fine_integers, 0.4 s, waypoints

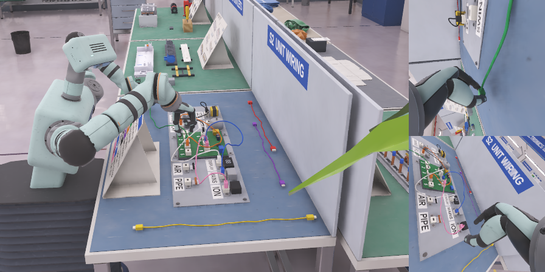R 483 -251 1054, 4 2 -100, 82 57 4, 19, tips 13 17 105, 13 61 105, 5 36 62. L 352 591 831, -7 67 -74, -99 -11 -1, 4, tips 12 -27 104, 14 -51 106, 5 -37 56. Base. Camera 424 -1607 1660, 8 91 -42, 100 -9 -2
48332,-25075,105440,14390,27639,529,1883,1272,1734,10479,1300,6111,10520,536,3644,6224,35248,59118,83085,-19006,16938,7255,384,1233,-2748,10431,1431,-5076,10624,526,-3709,5566,0,0,0

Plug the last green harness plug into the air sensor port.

48301,-25161,105432,14389,27641,550,1855,1286,1737,10483,1299,6103,10517,534,3653,6163,42776,53080,89109,-19588,18546,4081,0,1423,-3618,10194,1420,-4177,10371,525,-3705,5428,1,-6,-2
